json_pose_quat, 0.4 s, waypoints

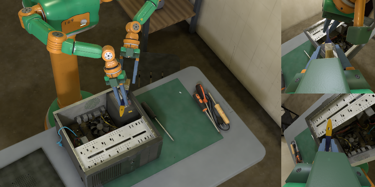R 522 22 237, 51 3 -86, -53 -78 -34, 16. L 437 87 252, 66 -49 -57, -61 -79 -1, 50. Camera 1364 -487 1690, -47 33 -81, 51 86 6
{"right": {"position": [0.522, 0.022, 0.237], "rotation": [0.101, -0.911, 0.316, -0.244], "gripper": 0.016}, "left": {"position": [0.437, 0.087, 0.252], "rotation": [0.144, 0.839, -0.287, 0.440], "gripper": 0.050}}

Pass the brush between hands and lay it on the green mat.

{"right": {"position": [0.522, 0.022, 0.238], "gripper": 0.000}, "left": {"position": [0.456, 0.071, 0.230], "rotation": [0.137, 0.838, -0.284, 0.445]}}
